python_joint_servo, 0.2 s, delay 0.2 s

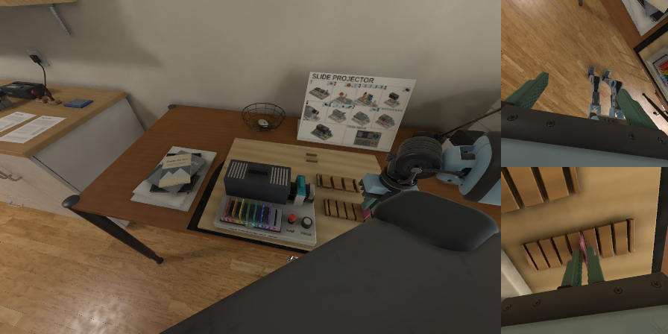R joints 99 107 -93 134 -101 73 -116, 268 -469 65, 1 -1 -100, -58 -81 1, 10. L joints 150 58 -86 107 -61 115 -123, 397 304 401, 0 0 -100, 0 -100 0, 110. Torso joints 420. Base. Head -24 47. Camera 179 -33 522, 62 -28 -73, -41 -91 0
right.servo_j([1.721, 1.862, -1.618, 2.336, -1.757, 1.281, -2.021])
right.gripper.move(0.010)
left.servo_j([2.610, 1.006, -1.495, 1.868, -1.056, 2.008, -2.148])
left.gripper.move(0.110)
torso.move(0.420)
base.move(0.000, 0.000, 0.000)
head.move(-0.423, 0.824)

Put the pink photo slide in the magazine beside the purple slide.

right.servo_j([1.721, 1.860, -1.613, 2.332, -1.747, 1.288, -2.025])
right.gripper.move(0.003)
